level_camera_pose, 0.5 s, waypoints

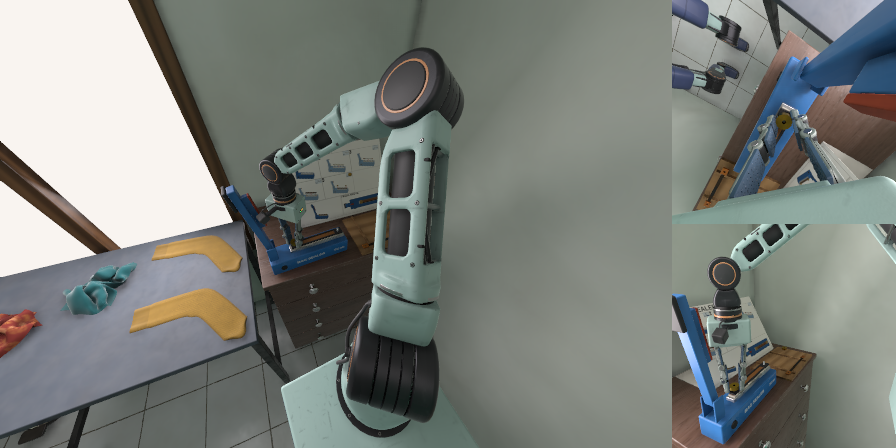R -141 576 479, 0 100 0, -92 0 38, 25. Base. Camera 688, 0 72 69, 100 0 0
R465644370500600500408500538025 B500500500

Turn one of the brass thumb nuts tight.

R464644370500600501407500536040
